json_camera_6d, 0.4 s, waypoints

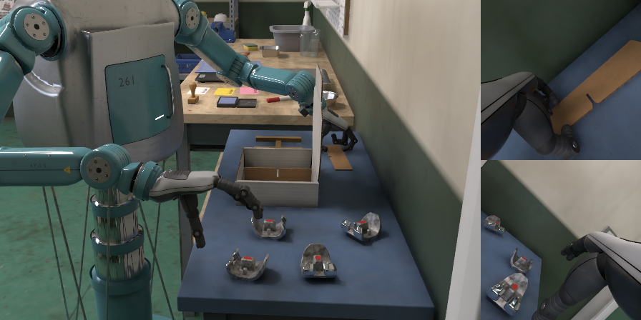R -21 109 896, 57 80 19, 81 -49 -32, 96, tips 15 -12 123, 21 106 124, 4 106 125. L 276 -21 1578, 0 94 35, -100 0 -1, 25, tips 16 -19 107, 17 -75 107, 6 -43 70. Base. Camera 1400, -1 -94 -34
{"right": {"position": [-0.021, 0.109, 0.896], "rotation": [0.165, -0.339, 0.926, 0.808, -0.493, -0.324], "gripper": 0.096, "thumb": [0.015, -0.012, 0.123], "index": [0.021, 0.106, 0.124], "middle": [0.004, 0.106, 0.125]}, "left": {"position": [0.276, -0.021, 1.578], "rotation": [0.007, 0.348, -0.937, -1.000, 0.004, -0.006], "gripper": 0.025, "thumb": [0.016, -0.019, 0.107], "index": [0.017, -0.075, 0.107], "middle": [0.006, -0.043, 0.070]}, "base": [0.000, 0.000, 0.000]}

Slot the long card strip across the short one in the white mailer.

{"right": {"position": [-0.021, 0.096, 0.918], "rotation": [0.239, -0.500, 0.833, 0.848, -0.311, -0.429], "gripper": 0.077, "thumb": [0.015, 0.002, 0.124], "index": [0.021, 0.092, 0.125], "middle": [0.004, 0.092, 0.125]}, "left": {"position": [0.274, -0.021, 1.578], "rotation": [0.000, 0.349, -0.937, -1.000, -0.003, -0.001], "gripper": 0.010, "thumb": [0.017, -0.027, 0.105], "index": [0.018, -0.066, 0.105], "middle": [0.006, -0.043, 0.065]}, "base": [0.000, 0.000, 0.000]}
